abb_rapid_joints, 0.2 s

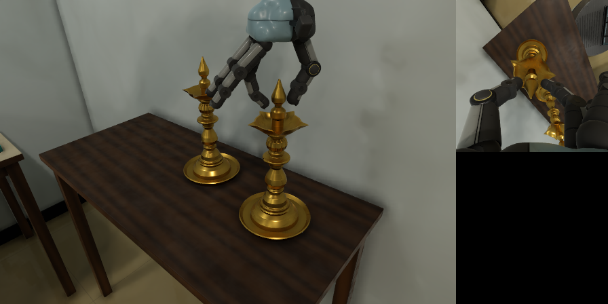R joints 24 42 31 108 -34 39 -134, 697 -1 310, 0 0 -100, -95 31 0, 35, tips 0 -31 176, 30 124 157, 0 28 178, -30 125 157. Torso joints 697. Camera 345 -462 522, 40 77 -50, 88 -48 -4
MoveAbsJ [23.9,42.3,31.3,107.9,-33.7,39.1,-134.1], vmax, fine, tool0;
g_MoveTo 35.3;
Set_thumb [0.0,-30.6,176.2];
Set_index [30.3,124.4,156.9];
Set_middle [0.0,28.0,178.3];
Set_ring [-30.3,125.1,156.7];
Set_torso [696.7];

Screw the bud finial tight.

MoveAbsJ [23.9,42.2,31.3,107.8,-33.7,39.1,-133.9], vmax, fine, tool0;
g_MoveTo 31.0;
Set_thumb [0.0,-27.1,176.2];
Set_index [30.3,123.8,157.2];
Set_middle [0.0,24.5,178.3];
Set_ring [-30.3,124.6,157.1];
